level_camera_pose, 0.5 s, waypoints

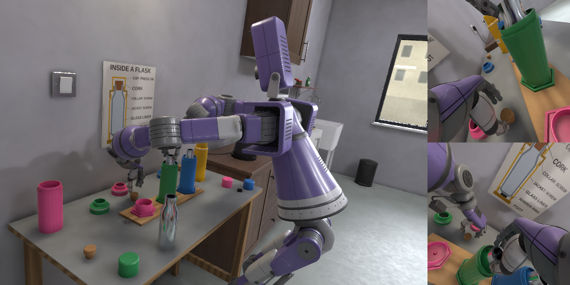R -136 353 1097, 0 100 1, -81 -1 59, 34, tips 15 22 125, 24 70 126, 6 71 125, -10 43 55. L -274 508 1085, 0 100 0, -28 0 -96, 47, tips 15 -16 124, 24 -77 125, 7 -78 125, -10 -40 66. Base. Camera 571, 3 24 97, 99 -13 0
R466588524500600501419499559034t500500500i500500500m500500500r500500500 L431627521500600500472500404047t500500500i500500500m500500500r500500500 B500500500

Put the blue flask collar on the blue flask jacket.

R474567530500600501445499584060t500485500i500517500m500515500r500498509 L433626528500600500472500404074t500516500i500484500m500484500r500499499
